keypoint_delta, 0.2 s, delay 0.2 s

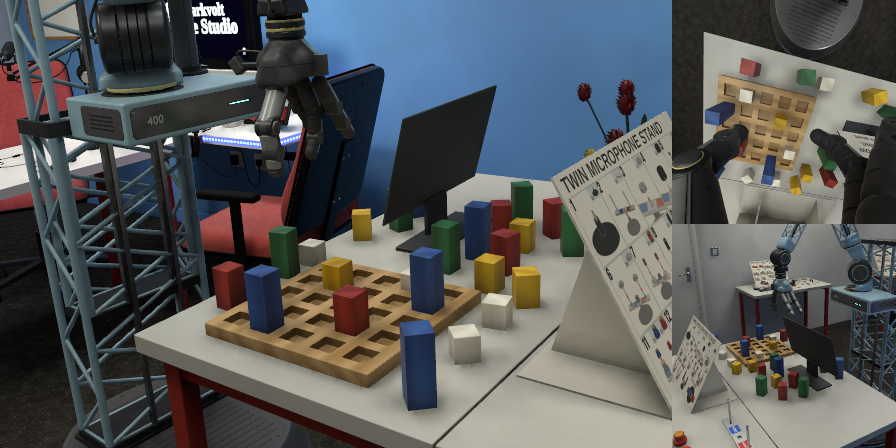R -81 266 1182, 0 100 0, 46 0 89, 84, tips 0 -61 176, 30 123 159, 0 46 178, -30 123 159. Camera 1302, -2 31 95, 100 7 0

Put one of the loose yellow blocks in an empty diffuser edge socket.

R524528561518500519483499486t500514500i500501498m500489500r500501498
